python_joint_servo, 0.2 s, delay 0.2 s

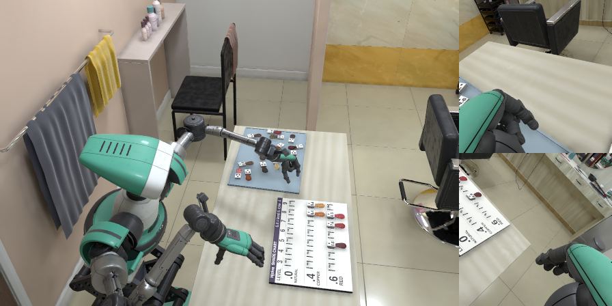R joints 123 55 -62 99 -86 97 -155, 502 -206 1171, 1 1 -100, 92 38 1, 96, tips 15 -12 123, 21 106 124, 4 106 125, -13 107 122, -28 104 102. L joints 63 92 -47 108 57 -67 92, 548 493 911, 32 -18 -93, -48 -88 0, 30, tips 15 -16 124, 15 -78 126, 6 -44 74, -10 -40 66, -21 -39 60. Torso joints 160. Base. Camera 735 -1010 2191, -24 76 -61, 96 28 -2
right.servo_j([2.152, 0.966, -1.083, 1.735, -1.504, 1.689, -2.705])
right.gripper.move(0.096)
right.move_thumb(0.015, -0.012, 0.123)
right.move_index(0.021, 0.106, 0.124)
right.move_middle(0.004, 0.106, 0.125)
right.move_ring(-0.013, 0.107, 0.122)
right.move_little(-0.028, 0.104, 0.102)
left.servo_j([1.103, 1.599, -0.823, 1.893, 0.994, -1.173, 1.614])
left.gripper.move(0.030)
left.move_thumb(0.015, -0.016, 0.124)
left.move_index(0.015, -0.078, 0.126)
left.move_middle(0.006, -0.044, 0.074)
left.move_ring(-0.010, -0.040, 0.066)
left.move_little(-0.021, -0.039, 0.060)
torso.move(0.160)
base.move(0.000, 0.000, 0.000)

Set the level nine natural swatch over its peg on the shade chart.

right.servo_j([2.153, 0.966, -1.083, 1.735, -1.505, 1.689, -2.705])
left.servo_j([1.075, 1.816, -0.899, 1.771, 1.390, -0.869, 1.015])
left.gripper.move(0.029)
